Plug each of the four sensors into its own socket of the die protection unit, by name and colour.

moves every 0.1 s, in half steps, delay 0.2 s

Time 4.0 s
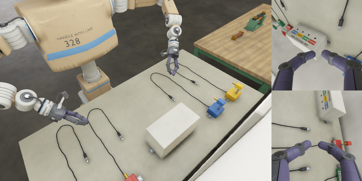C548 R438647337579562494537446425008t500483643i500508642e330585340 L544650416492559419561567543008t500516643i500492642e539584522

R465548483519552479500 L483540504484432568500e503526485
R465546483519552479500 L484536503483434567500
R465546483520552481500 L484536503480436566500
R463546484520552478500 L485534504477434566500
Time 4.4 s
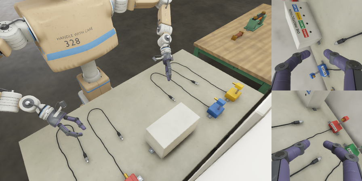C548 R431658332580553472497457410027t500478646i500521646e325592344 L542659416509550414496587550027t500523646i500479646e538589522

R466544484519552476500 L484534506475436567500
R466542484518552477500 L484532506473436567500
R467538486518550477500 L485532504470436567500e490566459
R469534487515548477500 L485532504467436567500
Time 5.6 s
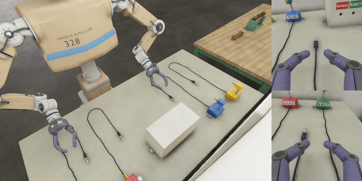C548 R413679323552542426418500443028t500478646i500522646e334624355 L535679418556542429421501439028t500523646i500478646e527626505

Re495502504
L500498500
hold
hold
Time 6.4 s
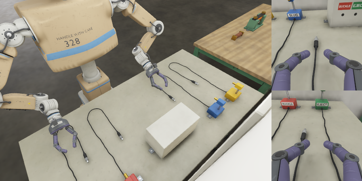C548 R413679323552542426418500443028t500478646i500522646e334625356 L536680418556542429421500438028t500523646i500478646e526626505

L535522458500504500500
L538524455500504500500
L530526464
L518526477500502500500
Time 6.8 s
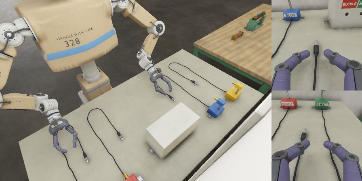C548 R413679323552542426418500443028t500478646i500522646e334625356 L542684410555542428420501439028t500523646i500478646e528626501

L508520491500502500500
L502514499
hold
R498498501
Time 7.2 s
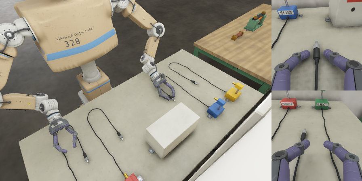C548 R413679323552542426418500443028t500478646i500522646e334625356 L546690405554541427420500440028t500522646i500478646e527628497

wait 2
L498502501t500496500i500505500
L498500501
Lt500496500
Lt500495500i500505500
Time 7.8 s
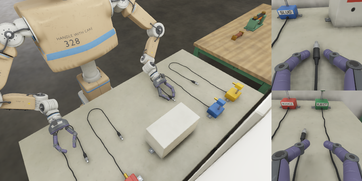C548 R413679323552542426418500443028t500478646i500522646e334625356 L546690405554541427420500440025t500521646i500480647e527628497

Lt500495500i500505500
Lt500495500i500505500
Lt500494500i500505500
Lt500494500i500505500
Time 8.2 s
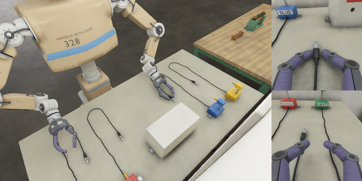C548 R413679323552542426418500443028t500478646i500522646e334625356 L546690405554542427420500441015t500517646i500485647e527628497

Lt500493497i500510496
L501500504t500479489i500530483
L497492503t500467479i500544466
L493480498t500464476i500547461e509490495
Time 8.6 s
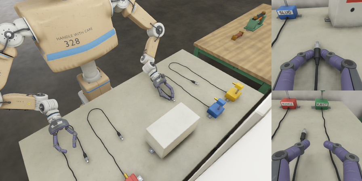C548 R413679323552542426418500443028t500478646i500522646e334625356 L546689405554542427420500441011t500515647i500488647e527627497

L486460486t500467478i500546464e512486490
L475446476t500472484i500540473
L460440461t500478489i500533480
L444444445t500484493i500526487
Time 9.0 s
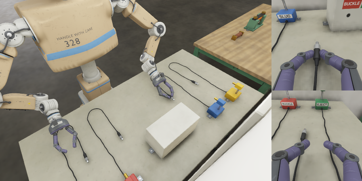C548 R413679323552542425418500443028t500478646i500522646e334625356 L543683402554542427420500440008t500513645i500489646e529625496

L433462436500498500500e475524432
L427480431e459532417
L423492429500498500500e447534414
L421496430e440530415
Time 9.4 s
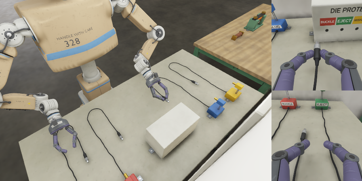C548 R413679323552542426418500443028t500478646i500522646e334625356 L530675388555542428420500440009t500514646i500489646e524630483

L421496430500498500500e432524416
L424498431501498502500e429518421
L423498429501498502500t500481491i500528484e424512425
L428498430t500477488i500533480e425506432
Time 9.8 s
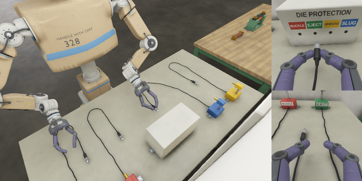C548 R413680323552542426418500443028t500478646i500522646e334625356 L513675372555543429421500439009t500514646i500489646e510636465

L451504434500498500500t500474485i500537475e435502447
L475510445t500471483i500541471
L496510464t500468480i500545465
L506508479t500465477i500548460
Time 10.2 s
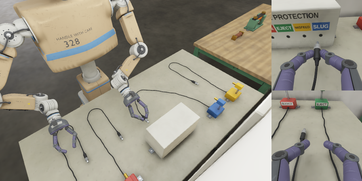C548 R413680323552542426418500443028t500478646i500522646e334625356 L502676357557543430422501437008t500513645i500489646e495636453

L508504494
Lt500468480i500546464
Lt500473485i500540472
Lt500478489i500534479
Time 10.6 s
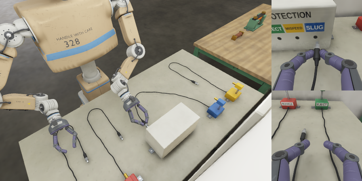C548 R413679323552542426418500443028t500478646i500522646e334625356 L503678354556543430422501438008t500513645i500489646e494636452

Lt500484493i500526486
hold
L501496504
L502494506
hold
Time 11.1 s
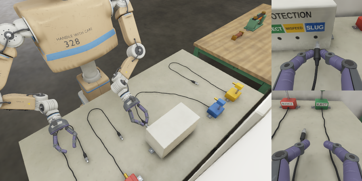C548 R413680323552542426418500443028t500478646i500522646e334625356 L503678354556543430422501438009t500514646i500489646e494636452

hold
hold
L505496496501498502500
L511498491
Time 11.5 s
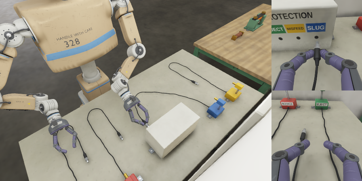C548 R413680323552542426418500443028t500478646i500522646e334625356 L504677355556543430422501438009t500514646i500489646e494636452

L513498487501498502500
L514496488500496503500
L512496490
L509498490
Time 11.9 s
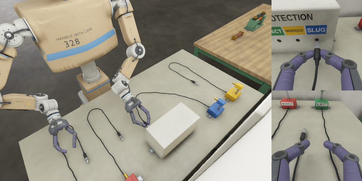C548 R413680323552542426418500443028t500478646i500522646e334625356 L506677352557545431423500436009t500514646i500489646e493636451

L511498491
L511496491
L512496490t500481491i500529484
L513496487t500477489i500533480
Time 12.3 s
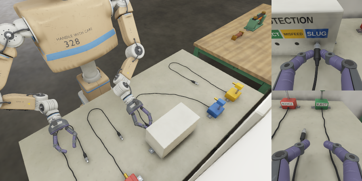C548 R413679323552542426418500443028t500478646i500522646e334625356 L508678349557545431423500436009t500514646i500489646e492635449

L516496484500500500500t500474486i500537475
L516496484t500471483i500541471
Lt500468480i500544467
Lt500466477i500548462
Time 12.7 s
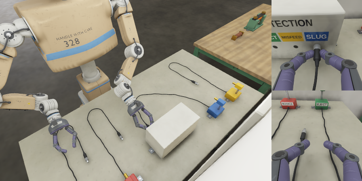C548 R413679323552542426418500443028t500478646i500522646e334625356 L509678347557546432423500436008t500513645i500488646e491634448

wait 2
L509494495
L506494501
L503494503e507496499
L499494506
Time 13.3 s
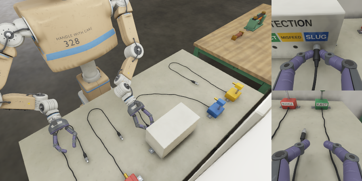C548 R413679323552542426418500443028t500478646i500522646e334625356 L509678347557545432423500436007t500512644i500488646e491634448

L499494506
hold
hold
Lt500481491i500528485
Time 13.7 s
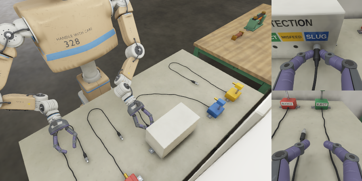C548 R413680322552542426418500443028t500478646i500522646e334625356 L509678348557545432423500436007t500512645i500488646e492634448

Lt500501500i500501500
Lt500502500i500498500
Lt500503500i500496500
Lt500507500i500492500
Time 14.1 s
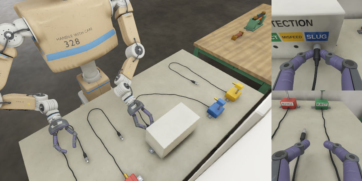C548 R413679323552542426418500443028t500478646i500522646e334625356 L509677348557545432423500436012t500515645i500487646e492634448

Lt500509500i500491500
Lt500505500i500494500
hold
L498494507
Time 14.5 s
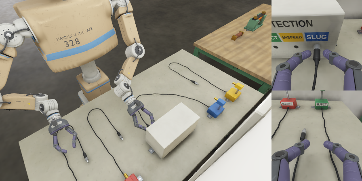C548 R413680323552542426418500443028t500478646i500522646e334625356 L509677348557545431423500436026t500522645i500479646e492634448

L496486511t500500501
L494472518
L491456526
L499450545
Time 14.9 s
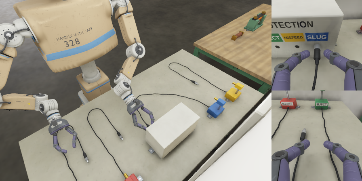C548 R413680323552542426418500443028t500478646i500522646e334625356 L508676349557545431423500436028t500523646i500478646e493634449

L519456567499498498500e560488525
L539472582499496498500e568486535
L555488585e566488544
L562496584499496498500e559490552
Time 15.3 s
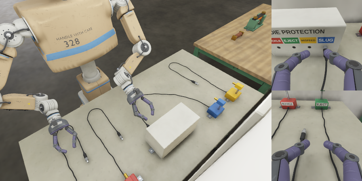C548 R413680323552542426418500443028t500478646i500522646e334625356 L510667360557545431423500436028t500523646i500478646e503633453

L565498587499494498500e557490559
L565498587e552488563
L563498585500496497500e550486570
L563500582499496498500e544484575
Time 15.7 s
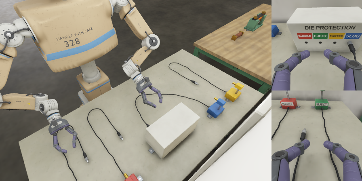C548 R413680323552542426418500443028t500478646i500522646e334625356 L523666378559544433425499434028t500523646i500478646e516630465

L563502585500496500500e542478582
L562504584500496500500e541472583
L562508584499496498500e536466584
L561512582499496498500e528462581
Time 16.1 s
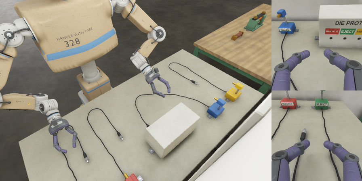C548 R413679323552542426418500443028t500478646i500522646e334625356 L537667396561544434427500432028t500523646i500478646e527627481

L562514584499496498500e524458579
L558516582
L558518579500498500500
L559520581500496500500
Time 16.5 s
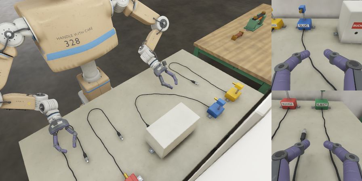C548 R413679323552542426418500443028t500478646i500522646e334625356 L552670416563543436429500430028t500523646i500478646e534616504

L559520581500496500500
L558518579499496498500
L558520579e502468537
L553516573500498500500
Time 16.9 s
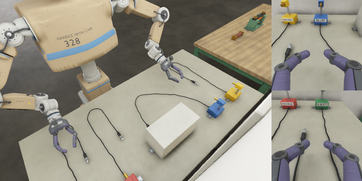C548 R413679323552542426418500443028t500478646i500522646e334625356 L565675433565542437431500428028t500523646i500478646e534609516

L545514564
L533510548500498500500
L519504529
L510502515502498499500
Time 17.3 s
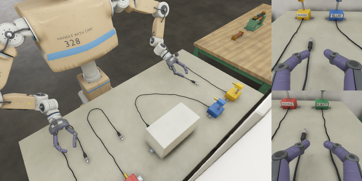C548 R413679323552542425418500443028t500478646i500522646e334625356 L574679446566542438431500427028t500523646i500478646e534605521

L502498506
hold
hold
hold
hold
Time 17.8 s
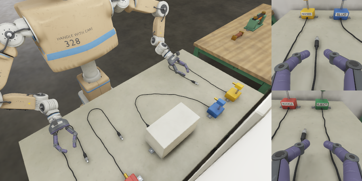C548 R413679323552542425418500443028t500478646i500522646e334625356 L576679449566542438432500427028t500523646i500478646e534604522

hold
L495498497
hold
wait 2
L505498496
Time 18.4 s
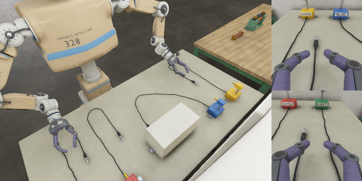C548 R413679323552542426418500443028t500478646i500522646e334625356 L576680448566542438432500427028t500523646i500478646e534604522

L511502491
L520508481500504500500
L531514472
L539518465500506500500e496528480
L542520463500506500500e488538486
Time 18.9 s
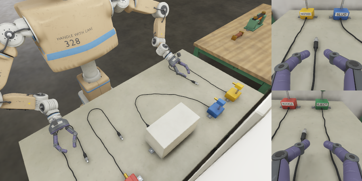C548 R413679323552542426418500443028t500478646i500522646e334625356 L579681446566542438431500428028t500523646i500478646e534605520

L532524473500504500500e487538485
L518524485e487534482
L509520492e490524485
L503514497e494516489
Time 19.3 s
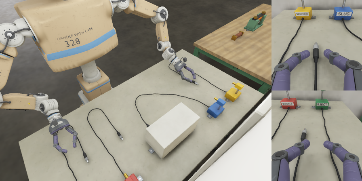C548 R413679323552542425418500443028t500478646i500522646e334625356 L588687438563542435428500430028t500523646i500478646e532614515

hold
hold
hold
Lt500495500i500504500
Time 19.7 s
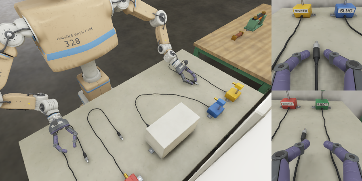C548 R413679323552542426418500443028t500478646i500522646e334625356 L589689437563542435428500430028t500523646i500478646e531616514

L496496501
Lt500494500i500504500
Lt500494500i500504501
Lt500494500i500504500
Lt500494500i500505500
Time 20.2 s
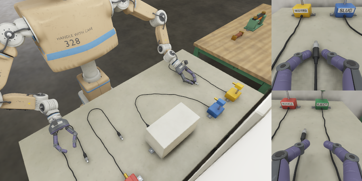C548 R413679323552542425418500443028t500478646i500522646e334625356 L589689437563542435428500430018t500517646i500482647e531616514

Lt500494500i500506500
Lt500493497i500510496
Lt500479488i500530483
Lt500473483i500539474
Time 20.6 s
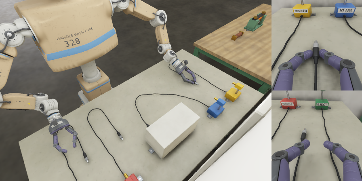C548 R413679323552542425418500443028t500478646i500522646e334625356 L589689437563542435428500430011t500512647i500485648e531616515

L495490497t500479489i500531483e498500507
L491478492t500484492i500525487e499494511
L482458484
L474442478
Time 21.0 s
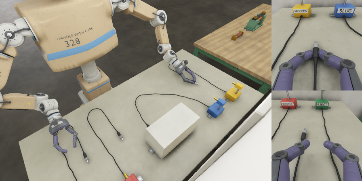C548 R413679323552542426418500443028t500478646i500522646e334625356 L588688436563542435428500430008t500511646i500486646e531615516

L463430465500502500500
L452426454
L440440443
L429458437500502500500
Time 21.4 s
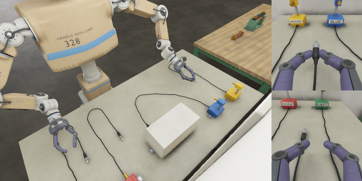C548 R413679323552542425418500443028t500478646i500522646e334625356 L581675429563542435428500431009t500511646i500486646e533609519

L424478433500504500500
L421490430e494542453
L420496432500504500500e490548444
L417496429e483552439
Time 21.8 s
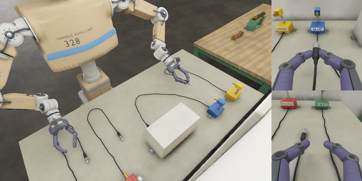C548 R413679323552542426418500443028t500478646i500522646e334625356 L565669415562543434427500432009t500511646i500486646e533615512

L421498433500502500500e475552435
L417498431500504500500e468552428
L420496432e466548424
L418496430500504500500e459546420
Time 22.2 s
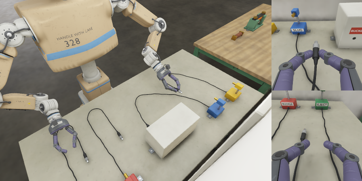C548 R413679323552542425418500443028t500478646i500522646e334625356 L550669401560543433425500433009t500511646i500486646e530623502

L421498433e456538419
L418498433498502501500e450532414
L421496433500502500500e446526420
L421498433500504500500e442520421
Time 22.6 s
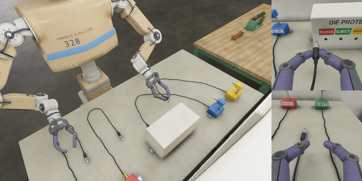C548 R413680323552542426418500443028t500478646i500522646e334625356 L532669386558543431424500435009t500511646i500486646e521633485

L427502434e441514426
L436508436500502500500e443508438
L462522445t500482491i500528485
L488534455t500479488i500533481
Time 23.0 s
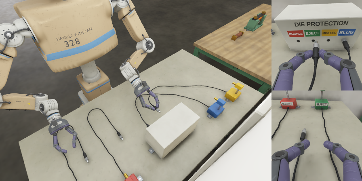C548 R413680323552542426418500443028t500478646i500522646e334625356 L515670368557543430422500437009t500511646i500486646e506638464

L504532473t500475485i500537476
L508520488t500472483i500541472
L507508499t500470480i500545467
Lt500474485i500539474
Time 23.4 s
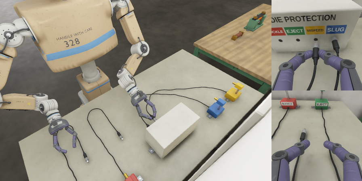C548 R413680323552542426418500443028t500478646i500522646e334625356 L514677361557543430422500437008t500510645i500486646e500639460

L500498503t500480489i500532481
L500498503t500485493i500526487
hold
hold
L501498504
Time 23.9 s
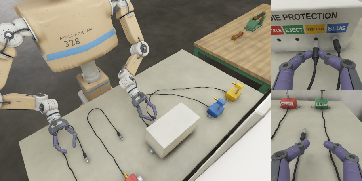C548 R413680323552542426418500443028t500478646i500522646e334625356 L514677361557543430422500437009t500511645i500486646e500639461

L502498506
hold
L501496504
hold
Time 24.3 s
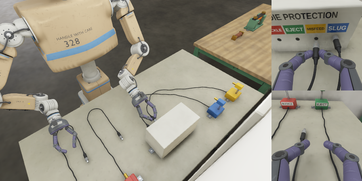C548 R413680323552542426418500443028t500478646i500522646e334625356 L514678361557544430422500437009t500511645i500486646e500639461

hold
L505498496501498502500
L508498491503496503500
L508496488
L507496489
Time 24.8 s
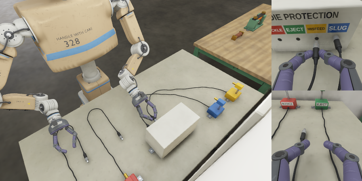C548 R413680323552542426418500443028t500478646i500522646e334625356 L515678360557544431423500436009t500511645i500486646e499639460

L511496491
L511496491
L513496487
L516496484t500481490i500531483
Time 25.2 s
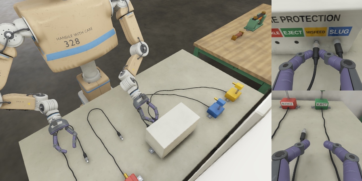C548 R413680323552542426418500443028t500478646i500522646e334625356 L517678358557545432423500436009t500511645i500486646e499638459

L516496484t500477488i500535479e504490486
L519494482t500474485i500539474
Lt500471482i500542471
Lt500468478i500545466
